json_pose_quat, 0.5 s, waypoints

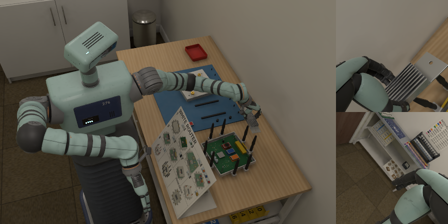R 477 41 348, 0 0 -100, 100 0 0, 81, tips 13 -10 103, 18 89 104, 3 90 105. L 213 696 209, 0 -2 -100, -20 -98 2, 38, tips 13 -14 104, 17 -64 105, 3 -65 105. Base. Camera 1002 -116 1405, -61 28 -74, 40 92 2
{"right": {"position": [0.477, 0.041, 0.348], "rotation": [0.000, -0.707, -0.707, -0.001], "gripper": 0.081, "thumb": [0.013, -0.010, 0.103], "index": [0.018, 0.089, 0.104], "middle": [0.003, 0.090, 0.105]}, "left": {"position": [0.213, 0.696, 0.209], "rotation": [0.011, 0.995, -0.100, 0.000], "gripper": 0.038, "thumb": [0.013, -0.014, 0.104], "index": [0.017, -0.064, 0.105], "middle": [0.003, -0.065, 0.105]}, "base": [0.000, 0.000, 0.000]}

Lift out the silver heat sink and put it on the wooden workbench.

{"right": {"position": [0.476, 0.041, 0.349]}, "left": {"position": [0.176, 0.795, 0.098], "rotation": [0.009, 0.979, -0.205, 0.000], "gripper": 0.023, "thumb": [0.015, -0.041, 0.097], "index": [0.017, -0.046, 0.101], "middle": [0.004, -0.055, 0.103]}}
